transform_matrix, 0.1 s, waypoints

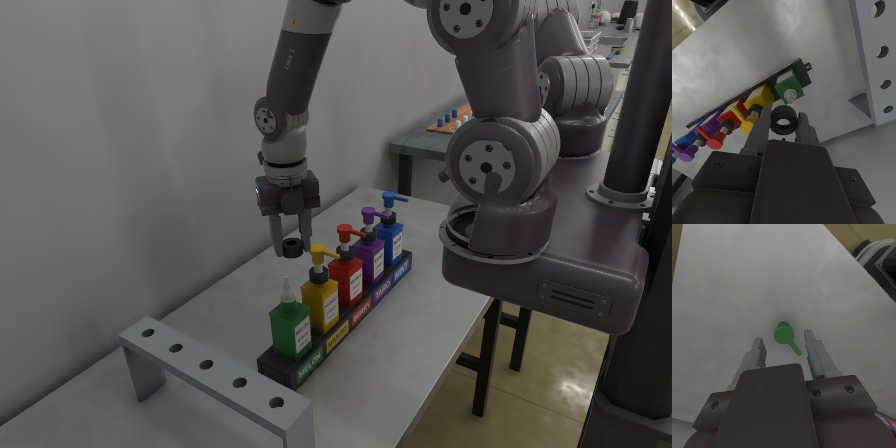R 294 -472 61, 0 0 -100, -71 70 0, 56. L 391 184 276, 0 0 -100, 63 77 0, 37. Base. Camera -80 731 688, 50 -73 -46, -83 -56 -3
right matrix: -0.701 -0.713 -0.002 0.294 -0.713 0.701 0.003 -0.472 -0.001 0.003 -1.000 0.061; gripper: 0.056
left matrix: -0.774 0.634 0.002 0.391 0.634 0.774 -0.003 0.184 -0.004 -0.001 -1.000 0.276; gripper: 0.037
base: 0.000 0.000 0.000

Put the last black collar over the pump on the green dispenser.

right matrix: -0.693 -0.721 0.002 0.294 -0.721 0.693 0.006 -0.473 -0.005 0.003 -1.000 0.061
left matrix: -0.813 0.582 0.008 0.398 0.582 0.813 0.000 0.190 -0.007 0.004 -1.000 0.264; gripper: 0.027
